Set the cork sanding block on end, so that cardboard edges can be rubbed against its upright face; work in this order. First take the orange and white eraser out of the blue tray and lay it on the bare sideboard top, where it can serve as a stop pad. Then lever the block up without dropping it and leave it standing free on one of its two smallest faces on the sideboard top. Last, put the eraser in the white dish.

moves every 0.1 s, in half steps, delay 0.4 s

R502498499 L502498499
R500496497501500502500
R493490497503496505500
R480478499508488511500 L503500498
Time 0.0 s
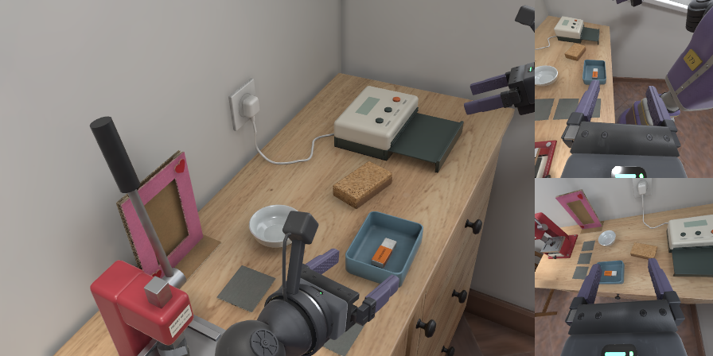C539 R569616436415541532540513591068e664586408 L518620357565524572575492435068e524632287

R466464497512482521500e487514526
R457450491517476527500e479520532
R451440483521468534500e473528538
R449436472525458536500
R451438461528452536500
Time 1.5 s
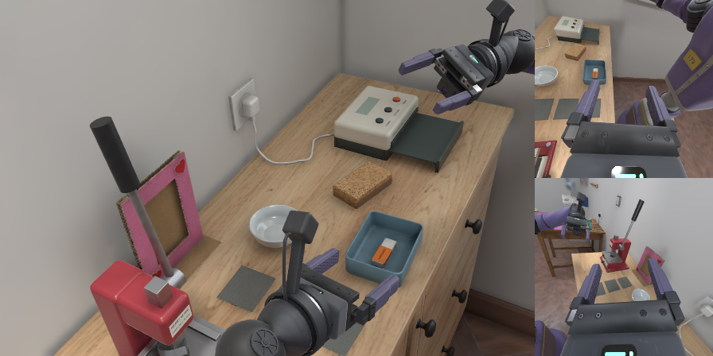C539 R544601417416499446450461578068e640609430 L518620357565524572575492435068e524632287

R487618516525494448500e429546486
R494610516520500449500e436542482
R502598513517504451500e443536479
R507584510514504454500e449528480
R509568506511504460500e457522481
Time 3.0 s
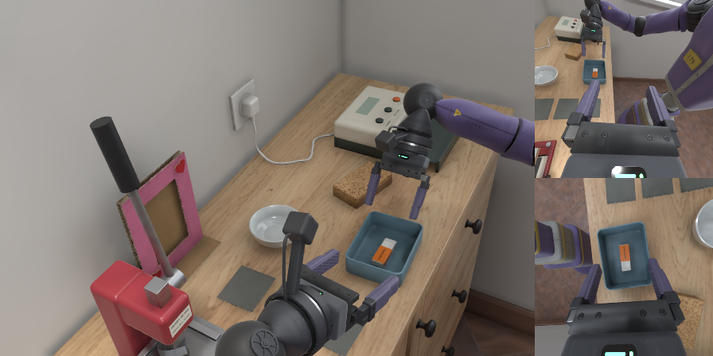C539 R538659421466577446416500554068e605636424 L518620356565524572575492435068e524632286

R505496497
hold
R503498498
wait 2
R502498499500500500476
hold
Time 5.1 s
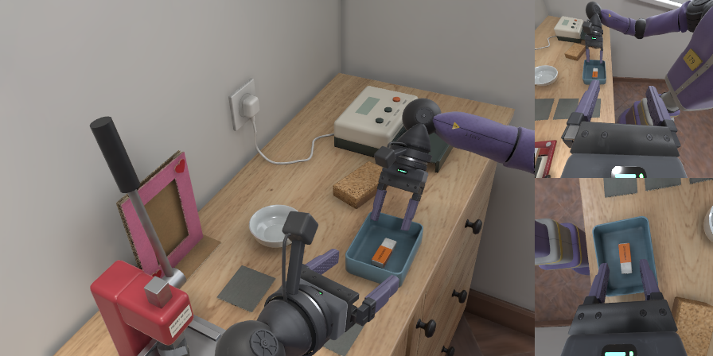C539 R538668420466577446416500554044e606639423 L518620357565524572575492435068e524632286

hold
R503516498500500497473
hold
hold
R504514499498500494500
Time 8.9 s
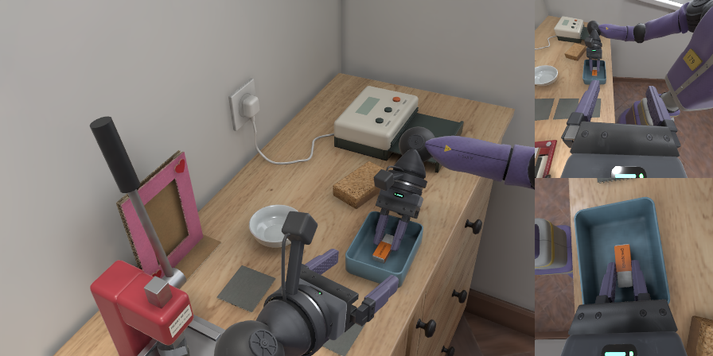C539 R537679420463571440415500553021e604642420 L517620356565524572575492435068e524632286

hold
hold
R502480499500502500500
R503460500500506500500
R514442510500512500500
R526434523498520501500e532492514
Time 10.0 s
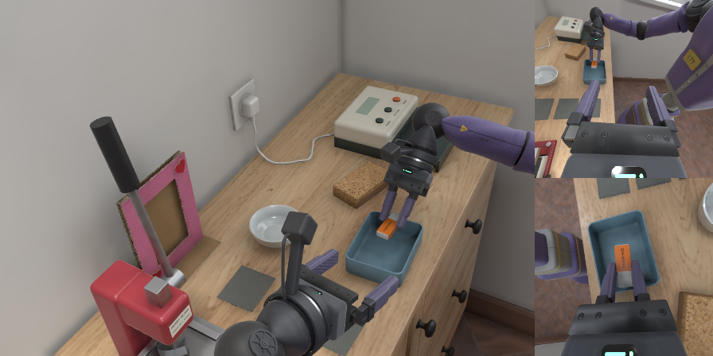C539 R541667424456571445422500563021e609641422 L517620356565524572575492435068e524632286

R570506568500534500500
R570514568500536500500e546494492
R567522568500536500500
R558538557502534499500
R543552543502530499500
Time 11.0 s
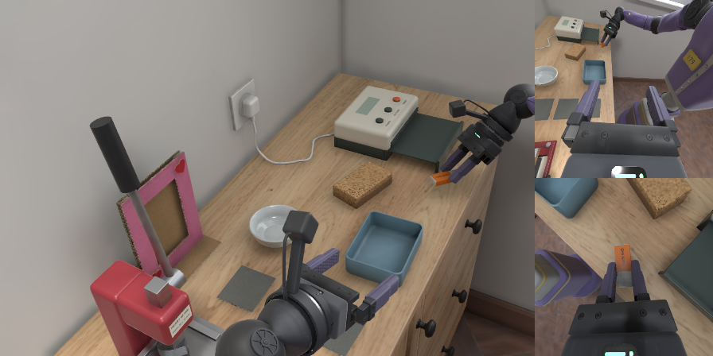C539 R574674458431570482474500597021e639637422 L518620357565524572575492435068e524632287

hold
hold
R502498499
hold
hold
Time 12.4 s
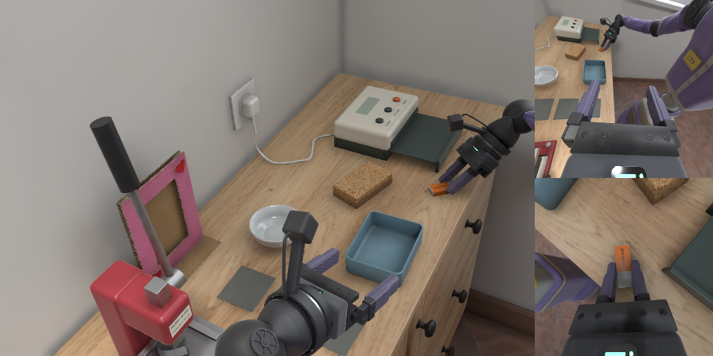C539 R573680459431571485478500598021e638640420 L518620357565524572575492435068e524632287

hold
R503498498
R496488498500504500500
R484472499500510497500
R462464502501518494537
R433466506501528494500
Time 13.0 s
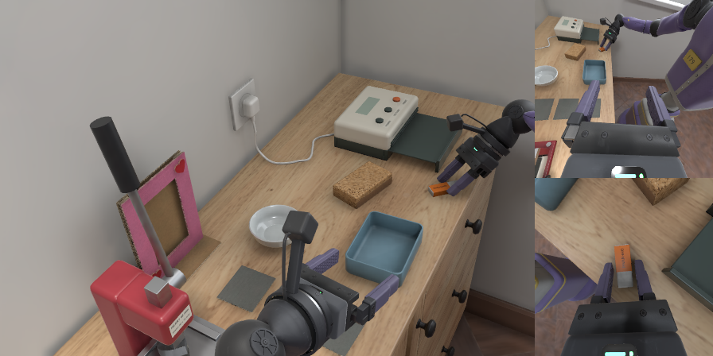C539 R573680459431571484478500598031e638640420 L518620357565524572575492435068e524632287

R413470508500536493500e444506515
R404474509500540493500e425512511
R401476509500542493500
R403480508500542493500
R417482507501536494500
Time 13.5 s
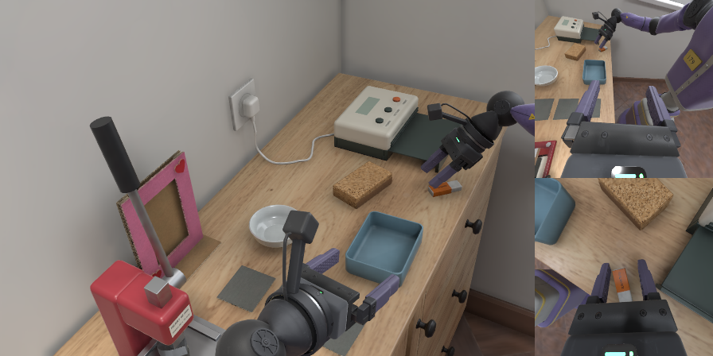C539 R562674460433574496495500600046e636638422 L518620357565524572575492435068e524632287

R437484505499526496500
R462490502500516497500
hold
R500498497
hold
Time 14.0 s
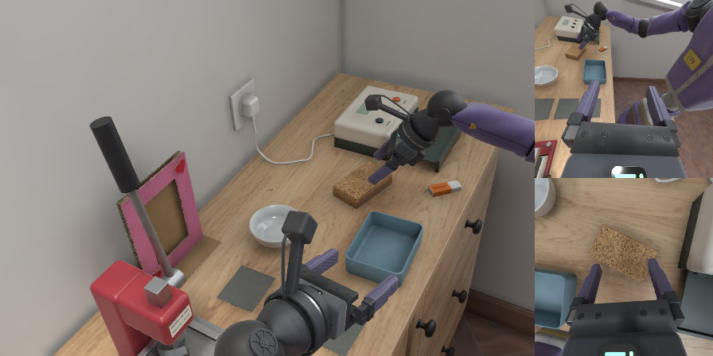C539 R537668463441578518530500595068e614639424 L517620357565524572575492435068e524632287

hold
hold
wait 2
R497506500
R494516502
R494520502
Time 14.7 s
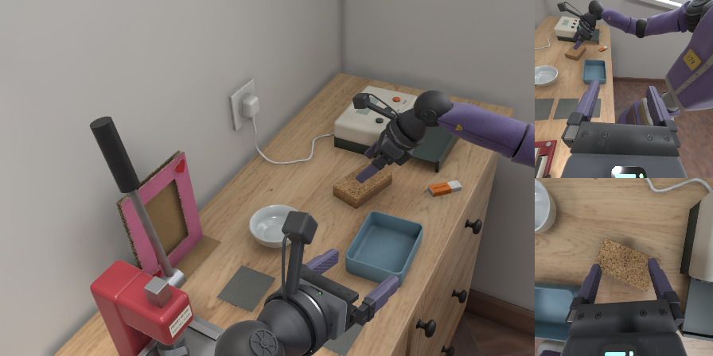C539 R533668464442579521534500594068e609639424 L517620357565524572575492435068e524632286

R497522500
R500518500
R503512498500502500500
R508506494500506500500
R516506491500512500500
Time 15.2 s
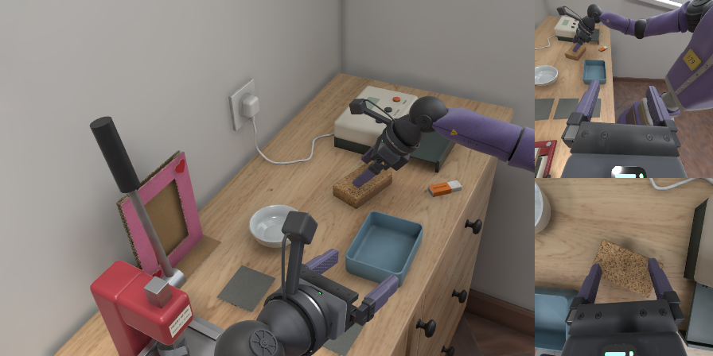C539 R532672464442579521534500594068e607639423 L517620357565524572575492435068e524632286

R527506486499518498500
R533504481499524498500
R538504481499528498500
R538504481499528498500
R538504481499528498500
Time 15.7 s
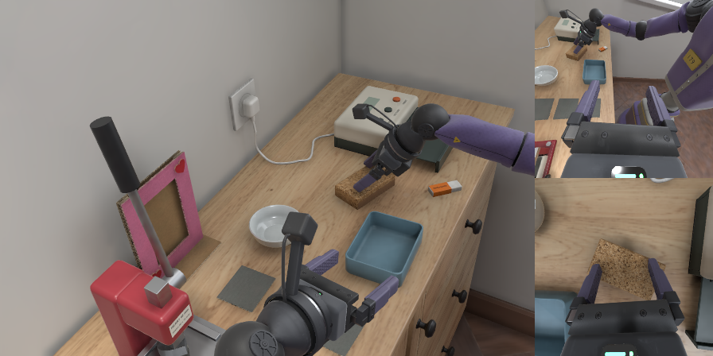C539 R533673463443578525540500591068e608641422 L517620356565524572575492435068e524632286

R538504481499530498500
R536504482499528498500
R533504481499524498500
R527504486499518498500
R520504491499514498500
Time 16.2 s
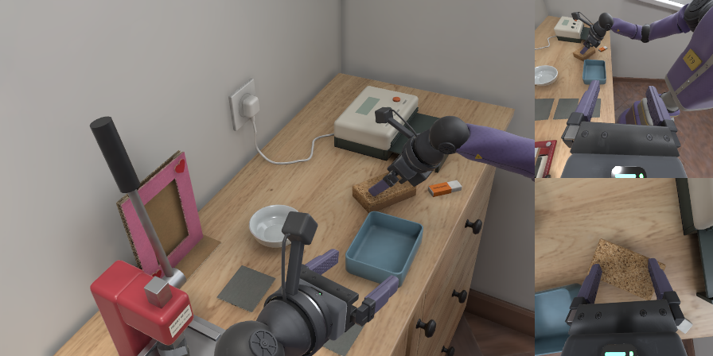C539 R543673458451578539562500578068e617645420 L517620356565524572575492435068e524632287

Re496510491
hold
hold
R502492496495494496500
R499482496491484491500
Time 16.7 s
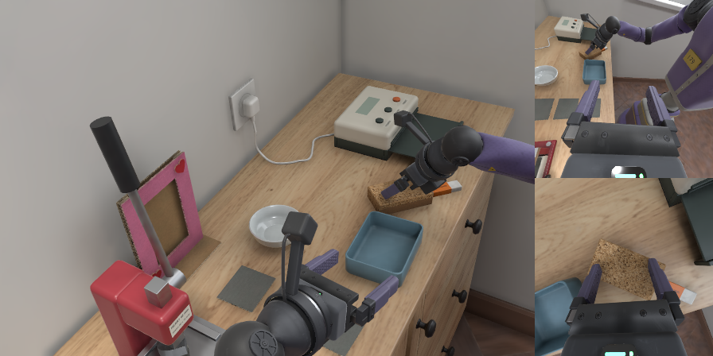C539 R549673455459578547575500566068e622647418 L517620356565524572575492435068e524632287

R494478495489470488500
R491482491487460485500
R490488492487454482500
R487494492489450481500
R487496492491450480500
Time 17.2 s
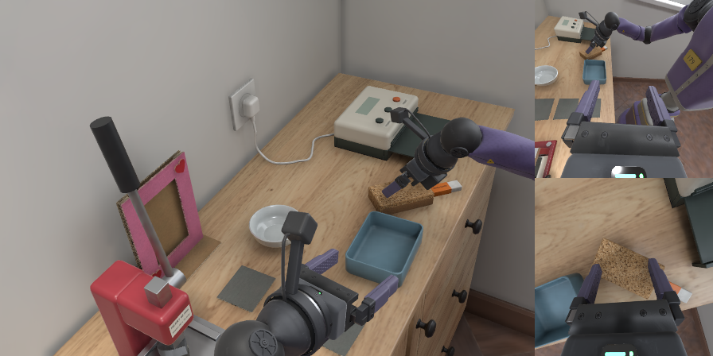C539 R548671454459582539569500572068e621646419 L517620357565524572575492435068e524632287

R490498492492450479500
R490500492495450479500
R490502492496450481500
R491502494499452481500
R492502496502456482500
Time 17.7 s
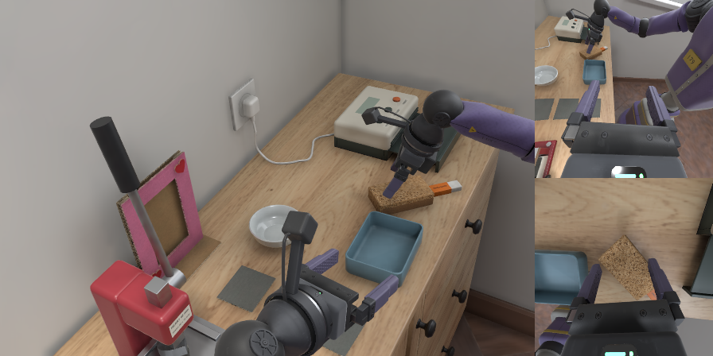C539 R545670453464592512530499595068e614639424 L517620357565524572575492435068e524632287

R495500496502464486500
R498498497500476490500
R500498497501488494500
hold
hold
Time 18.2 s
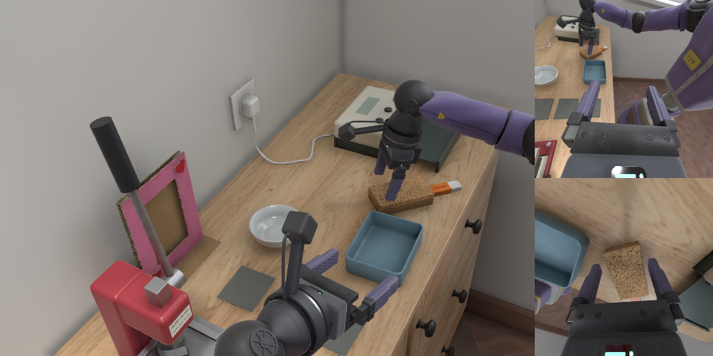C539 R541671452480598497486500599068e601632426 L517620357565524572575492435068e524632286

hold
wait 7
R504512495500498500500
R504526495
R502532496500498500500
R502532496
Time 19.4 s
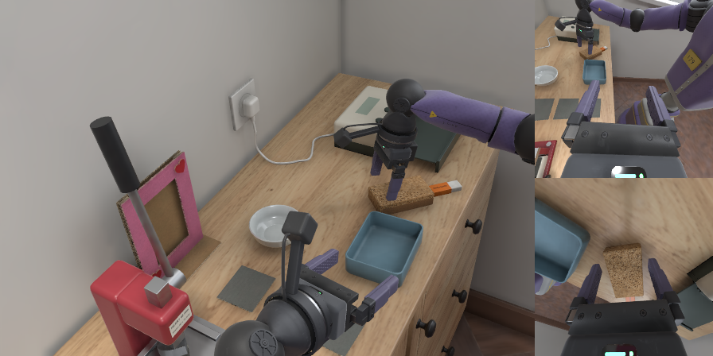C539 R541671452483599496478500598068e598630425 L517620357565524572575492435068e524632286

R503530498
R504524499
R503512498
hold
hold
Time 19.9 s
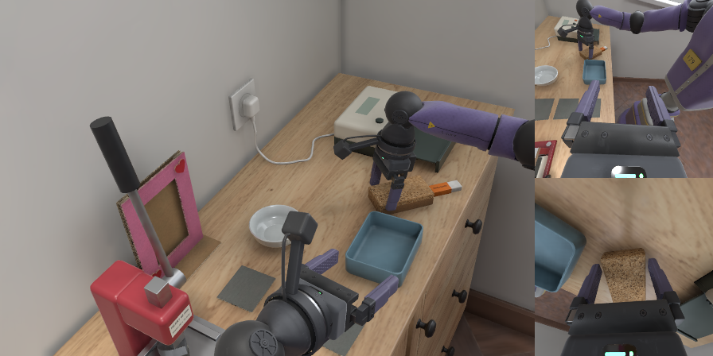C539 R541677451484599496477500597068e598632424 L517620357565524572575492435068e524632286

R503498498501500502484
hold
hold
hold
hold
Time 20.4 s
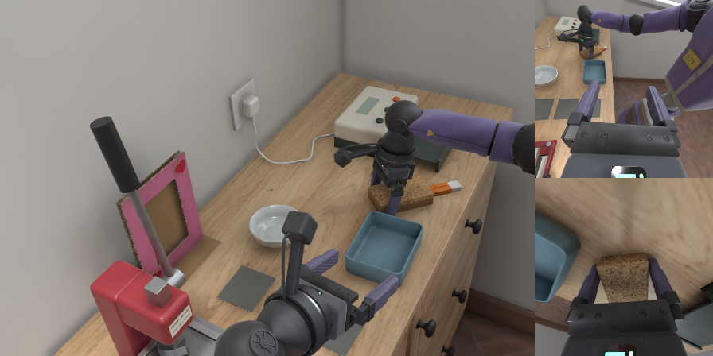C539 R541681451484599496477500597068e597633423 L517620356565524572575492435068e524632286

hold
R505492497497500507500
R505486497494500516500
R506478498493500525500
R507474500493500532500
R508472501493502535500e542518500
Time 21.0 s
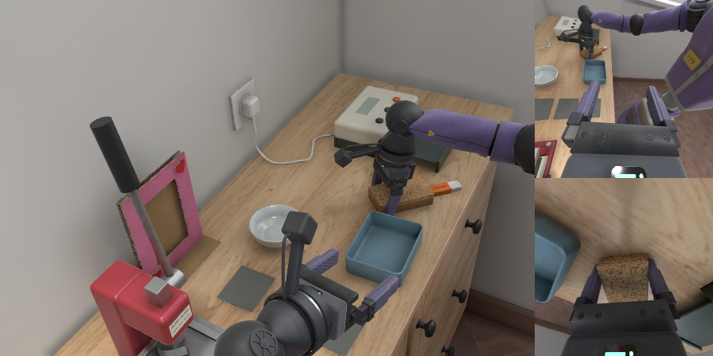C539 R541681451483598496477500597061e598634424 L517620357565524572575492435068e524632286

R508470501491502536500
R505470504491504536500
R503472505492506537500
R501474504494508536500
R501476504493510535500
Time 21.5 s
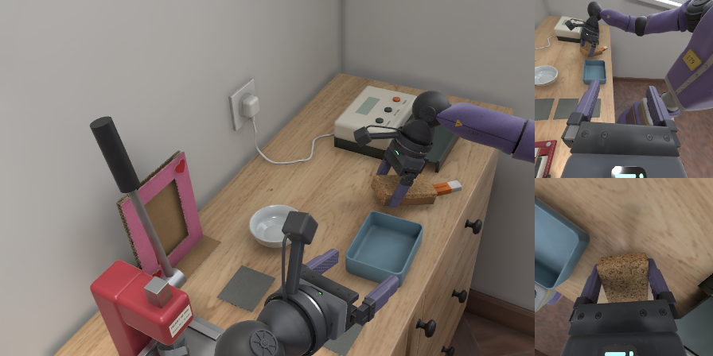C539 R542675452457590490478500597061e608637425 L518620357565524572575492435068e524632286

R499478506494512533500
R499478506495512535500
R501480504497514537500
R502480503497514537500
R505482504497512534500
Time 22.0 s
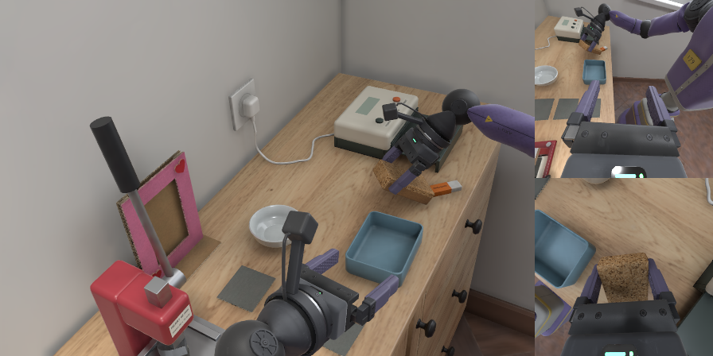C539 R542668453429570489485500599061e619641424 L518620357565524572575492435068e524632286

R507484503498512536500
R511484502500512534500
R516486498500512534500
R520488498501512536500
R526490499503512535500
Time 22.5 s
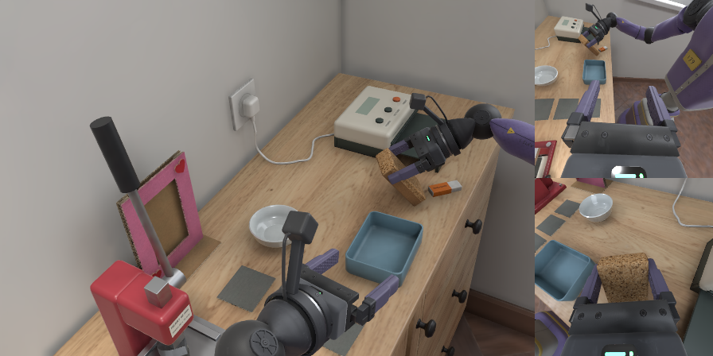C539 R543662455409542497497500600061e626647418 L518620357565524572575492435068e524632287

R528492498503510535500
R528494498504506537500
R525496497503504532500
R521500495502502528500
R517500496502500520500
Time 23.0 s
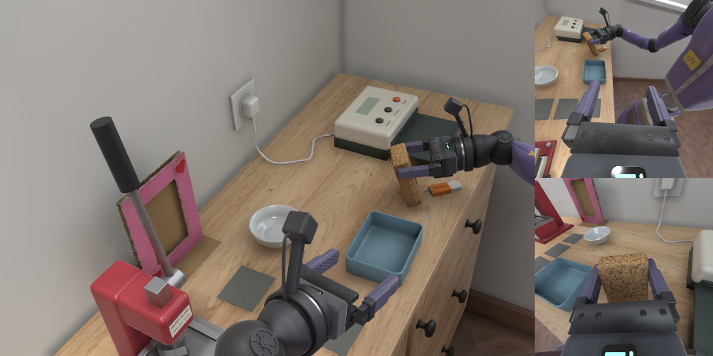C539 R548659456401510508509500600061e628655407 L518620357565524572575492435068e524632287

R510502498502500513500
R506502498
R502502499501500502500
hold
hold
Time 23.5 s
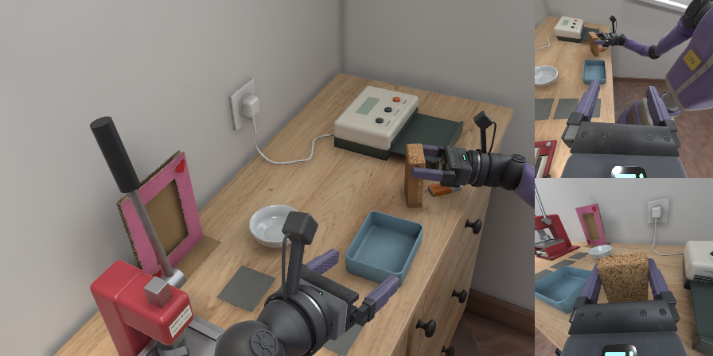C539 R554659455402483511512500599061e624661399 L518620356565524572575492435068e524632287

R502498499500500500500
hold
hold
hold
R502500499500500500510
hold
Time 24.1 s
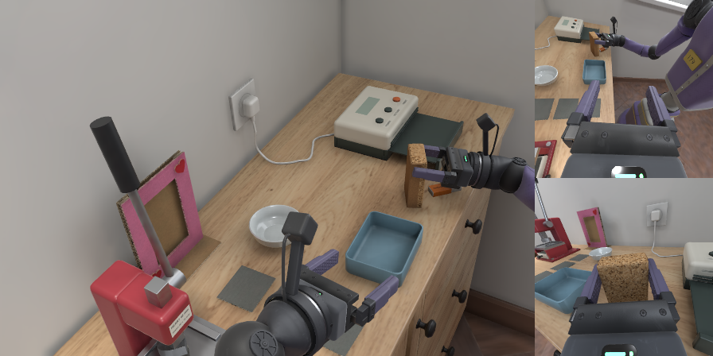C539 R554659455403481512512500599061e623661399 L517620356565524572575492435068e524632287

hold
hold
hold
R514498495499498496500
R531500493499498491500
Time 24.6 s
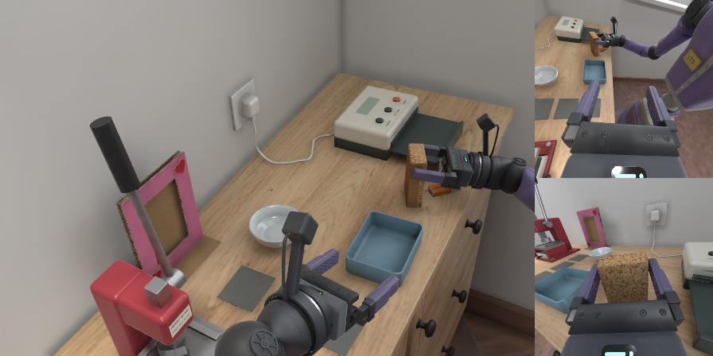C539 R554659455403481512512500599068e623661399 L518620356565524572575492435068e524632287

R549502493500496483500
R558504496498494472476
R553510502497488461500
R539518507498480452500
R529522509500476448500
R522522511502476447500
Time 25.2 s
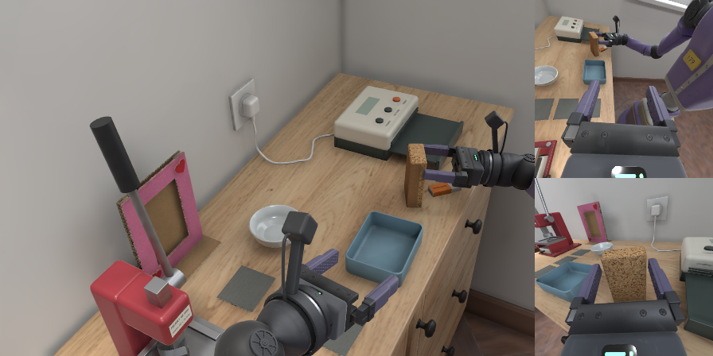C539 R560659454401488510510500599068e630660398 L518620356565524572575492435068e524632287

R522520511505476448500
R522518511507478451500
R520514508507482461500
R516510506505488472500
R508504501504494485500
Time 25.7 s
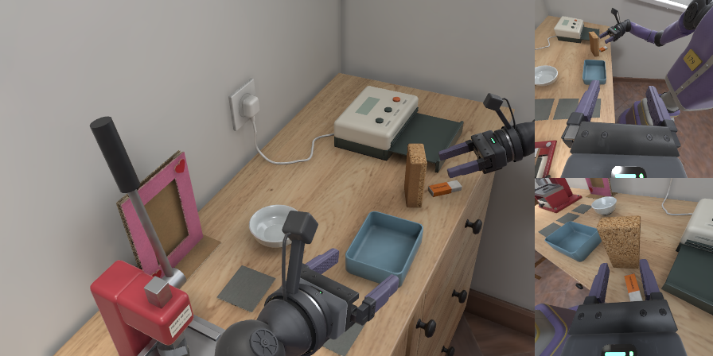C539 R571665457406532493493500600044e643648410 L518620357565524572575492435068e524632287

R503500498501498494500
R502498496
hold
hold
hold
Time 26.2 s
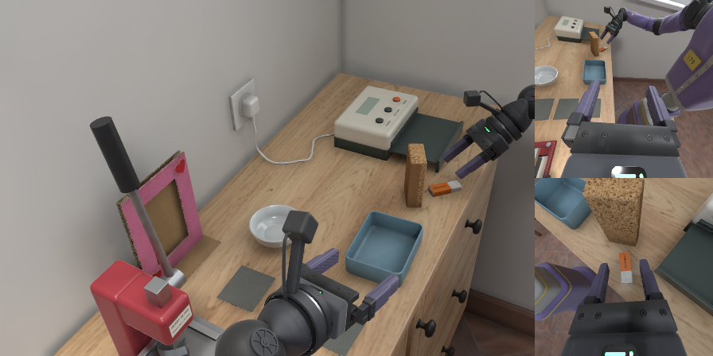C539 R575668459422561483478500598044e642638420 L518620357565524572575492435068e524632287

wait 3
R499498496
R498498494
hold
hold
R495512496
R489528495
